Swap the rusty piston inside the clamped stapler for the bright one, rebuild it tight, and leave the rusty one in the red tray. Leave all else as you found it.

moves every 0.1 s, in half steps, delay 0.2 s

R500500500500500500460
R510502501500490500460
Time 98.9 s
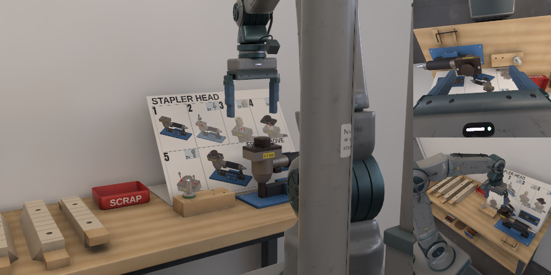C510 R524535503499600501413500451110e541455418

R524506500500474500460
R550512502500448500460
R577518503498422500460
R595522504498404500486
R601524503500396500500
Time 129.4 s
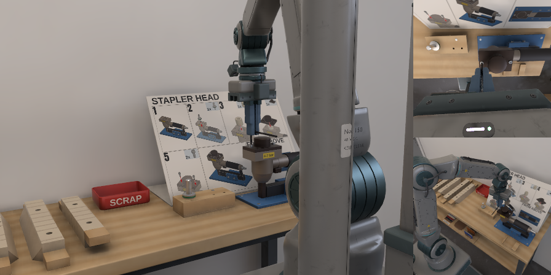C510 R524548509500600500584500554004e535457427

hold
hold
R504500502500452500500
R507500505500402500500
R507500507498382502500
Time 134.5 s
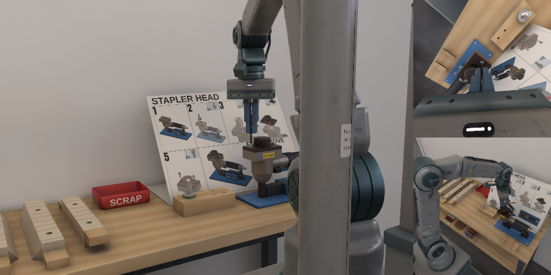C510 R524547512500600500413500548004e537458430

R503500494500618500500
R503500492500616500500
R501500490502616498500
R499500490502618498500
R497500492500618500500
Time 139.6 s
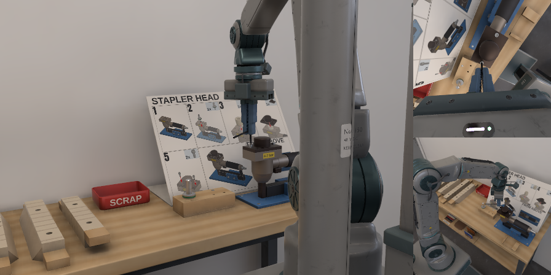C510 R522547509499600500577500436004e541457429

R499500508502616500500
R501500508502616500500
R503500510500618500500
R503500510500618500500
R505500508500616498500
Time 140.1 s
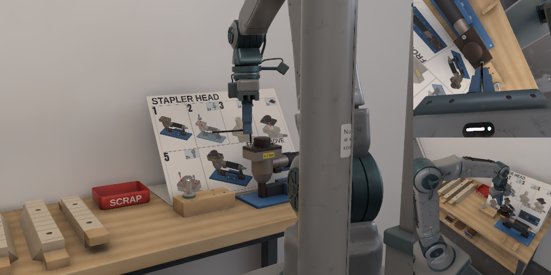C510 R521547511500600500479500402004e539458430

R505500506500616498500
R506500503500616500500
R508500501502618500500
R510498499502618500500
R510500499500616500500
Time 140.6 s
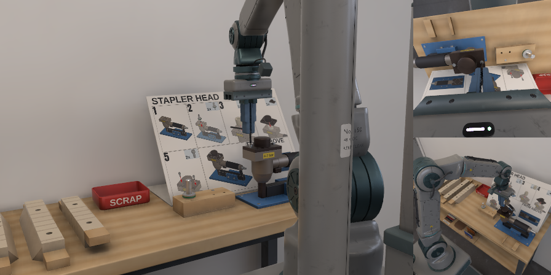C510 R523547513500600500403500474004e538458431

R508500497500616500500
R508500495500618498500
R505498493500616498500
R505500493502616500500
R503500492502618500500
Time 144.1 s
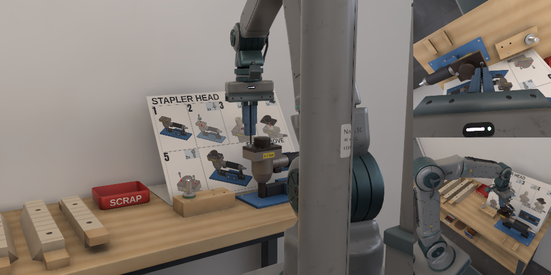C510 R522548512500600500407500463004e538458431

R493500495500384502500
R495500494500384500500
R497500492500386500500
R499500492500386502500
R501500492498384502500
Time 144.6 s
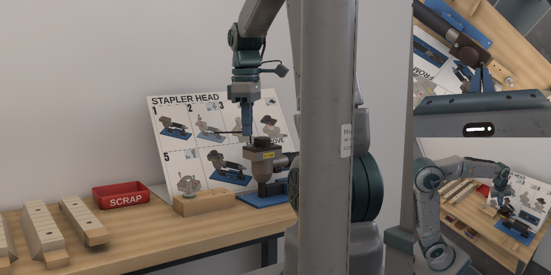C510 R521548511500600500489500401004e539458430

R503502492498392500500
R502502496500434500500
R502502498500476500500
hold
hold
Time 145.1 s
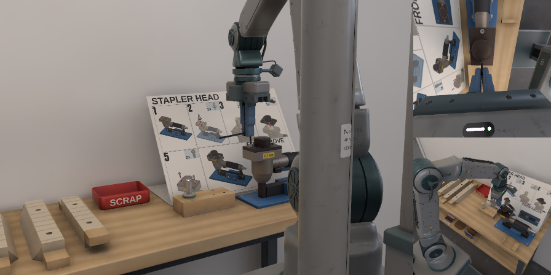C510 R521548509500600500558500419004e541457429

R500496500500510500500
R500490502500522500500
R498488502500530500500
R498488504500540500500
R499486506500566500500
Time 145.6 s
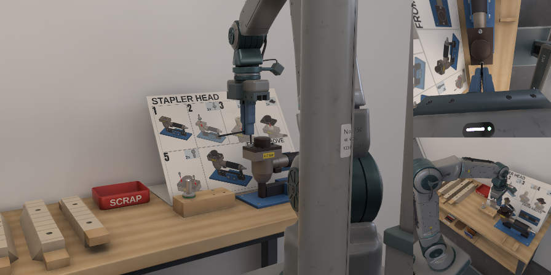C510 R521546509500600500544500410004e540457429

R499482506500590500500
R501482508500602498500
R503482510500608498500
R511488511500608500500
R517494515502608500500
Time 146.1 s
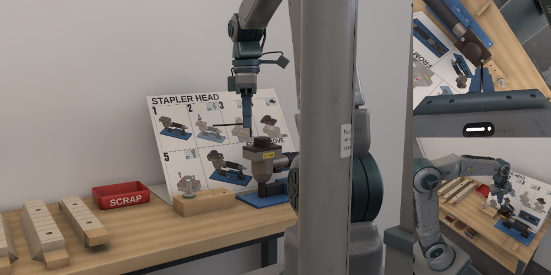C510 R521542511500600500467500405004e539457429

R523500514502608498500
R523502514500608498500
R525500512500608500500
R525498512502608500500
R525498510502610500500
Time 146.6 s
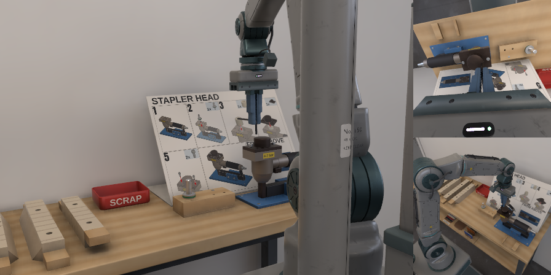C510 R527542515500600500402500478004e539458431

R525500508500610500500
R527502506500608500500
R525500506500608498500
R522500504500608498500
R522500504500608498500
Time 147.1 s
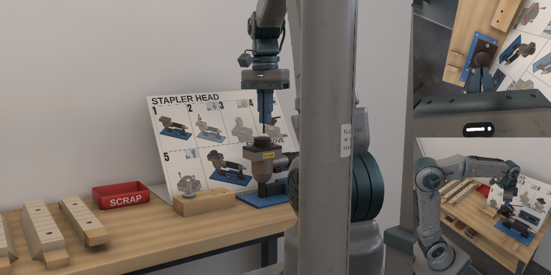C510 R534541517500600500431500572004e538458432

R520500502502608500500
R518500502502608500500
R512502499502608500500
R508508499500608498500
R502512496500606498500
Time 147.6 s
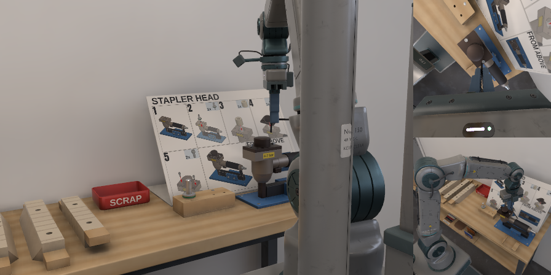C510 R539542518500600500525500597004e537459433

R498516496500600500500
R496514496500576500500
R498508498500548500500
R500504498500526498500
hold
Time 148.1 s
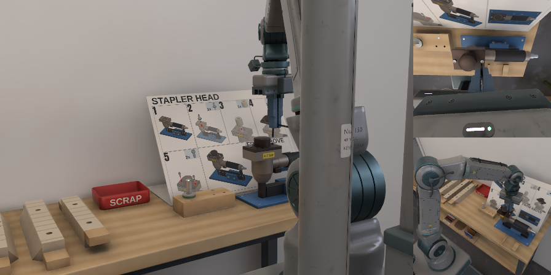C510 R539545517500600500586500552004e535459433

R500500500500502500500
R500500500
hold
hold
R500506500
R500510500
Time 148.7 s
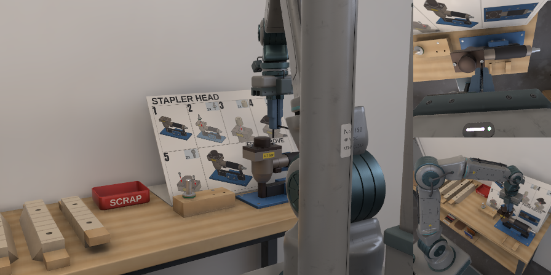C510 R539545517500600500588500548004e535459433

R500512500
R500510500
R500506500
R500504500
R500506500
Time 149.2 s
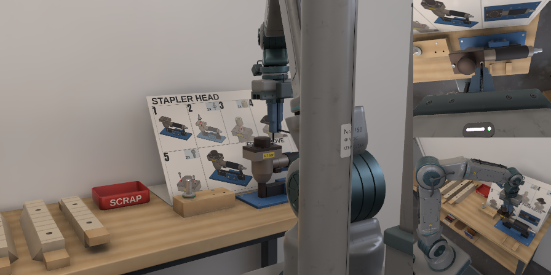C510 R539548517500600500588500548004e535459434

R500508500
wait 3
R500498500
R502498500
R504498502
hold
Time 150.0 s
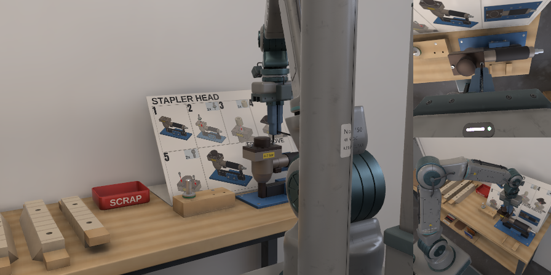C510 R539549517500600500588500548004e535459434

hold
hold
R500500500
hold
R500500498
hold
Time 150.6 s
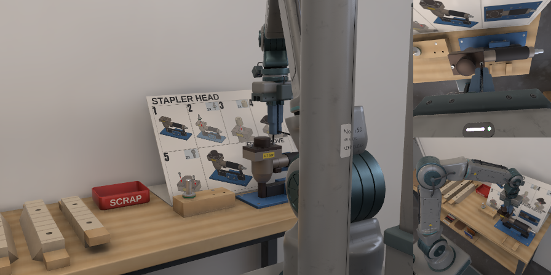C510 R539549517500600500588500548004e535459434

hold
R502500502500452500500
R506502503500402500500
R507502507498384502500
R507502507498384500500
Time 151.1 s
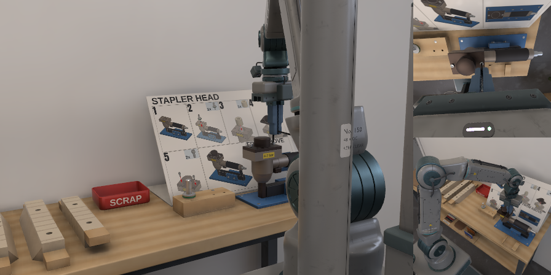C510 R540549517500600500574500568004e536459434

R505500510500384500500
R503500510500384500500
R501500510500384500500
R499500510500384500500
R497500510500384500500
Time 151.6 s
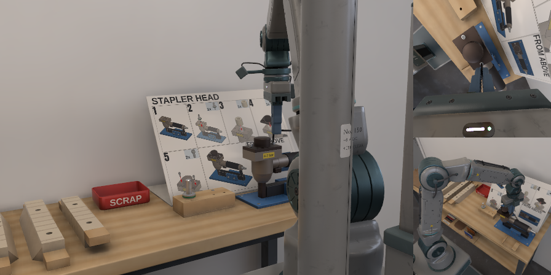C510 R540549519500600500474500597004e538460437

R495500508500382500500
R493500509502382502500
R493500507502384502500
R492500505502384500500e516500501
R492500503500384500500
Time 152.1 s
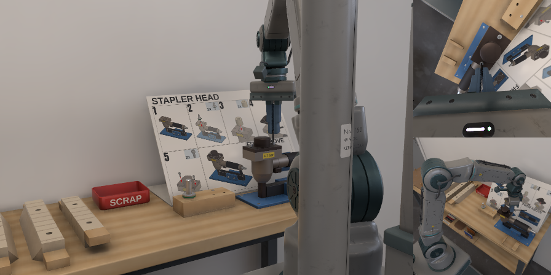C510 R538549521500600499401500510004e540460438

R492500501500384502500
R492500499500384502500
R492500497502382502500
R493500495502382502500
R495500492500384502500
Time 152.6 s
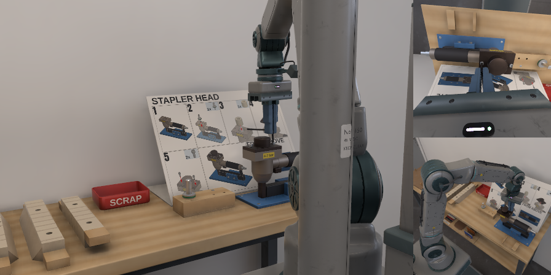C510 R536549520500600499436499423004e544460438

R497500492500384502500
R501500492500384502500
R503500492500384502500
R505500493500382500500
R505500493500390500500
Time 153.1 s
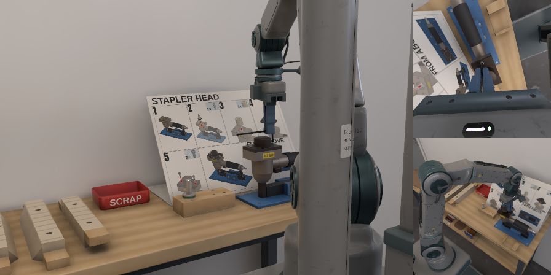C510 R536549518500600500549500413004e546459435

R504500498500432500500
R502500500500476500500
hold
hold
R500494500500510500500
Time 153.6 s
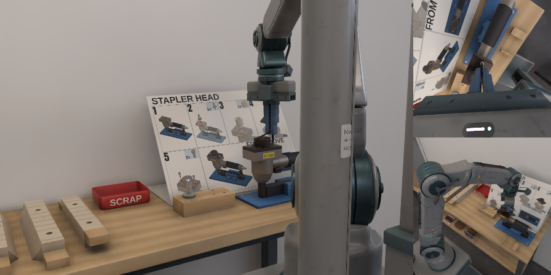C510 R537549517500600500586500450004e547459435

R498490500500526500500
R496492502502562500500
R494498505502596500500
R495500508500614498500
R495500510500616498500
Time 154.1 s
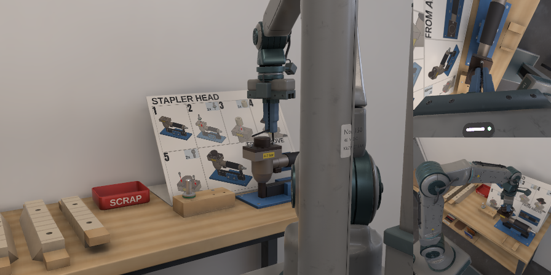C510 R536547517500600501565500424004e546459434

R499500510500616500500
R501500510500616500500
R503500510500616500500
R505500508502618498500
R507498505502618498500
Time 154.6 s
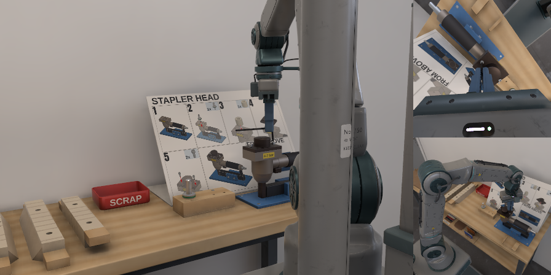C510 R536547520500600500463500407004e544460437

R508500505500616500500
R508500505500616500500
R510500503502616500500
R510500499502616498500
R510500495500618500500
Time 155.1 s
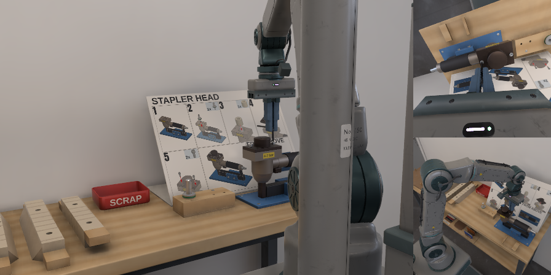C510 R538547521500600500400500491004e541460438

R508500495500618500500
R507500493500616500500
R505500492500616498500
R503500490500618498500
R501500490502618498500
